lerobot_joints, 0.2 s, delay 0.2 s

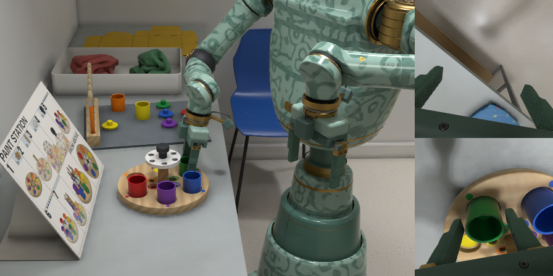R joints 38 23 -61 104 71 -120 121, 410 -105 58, 18 -5 -98, 32 95 1, 59. L joints 96 73 -92 113 125 -109 75, 410 370 272, 1 0 -100, 0 100 0, 110. Torso joints 397. Base. Camera 1136 1109 843, -49 -75 -45, -84 54 1
{"right_j1.pos": 38.3, "right_j2.pos": 23.3, "right_j3.pos": -61.4, "right_j4.pos": 103.9, "right_j5.pos": 71.3, "right_j6.pos": -120.0, "right_j7.pos": 120.9, "right_grip.pos": 53, "left_j1.pos": 96.3, "left_j2.pos": 73.0, "left_j3.pos": -91.5, "left_j4.pos": 112.7, "left_j5.pos": 125.2, "left_j6.pos": -108.7, "left_j7.pos": 74.5, "left_grip.pos": 100, "t1.pos": 397.0, "forward.pos": 0.0, "left.pos": 0.0, "turn_left.pos": 0.0}

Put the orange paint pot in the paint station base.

{"right_j1.pos": 43.0, "right_j2.pos": 26.4, "right_j3.pos": -59.5, "right_j4.pos": 112.1, "right_j5.pos": 85.5, "right_j6.pos": -132.2, "right_j7.pos": 131.0, "right_grip.pos": 53, "left_j1.pos": 96.3, "left_j2.pos": 73.0, "left_j3.pos": -91.5, "left_j4.pos": 112.7, "left_j5.pos": 125.2, "left_j6.pos": -108.8, "left_j7.pos": 74.6, "left_grip.pos": 100, "t1.pos": 397.0, "forward.pos": 0.1, "left.pos": 0.0, "turn_left.pos": 0.0}
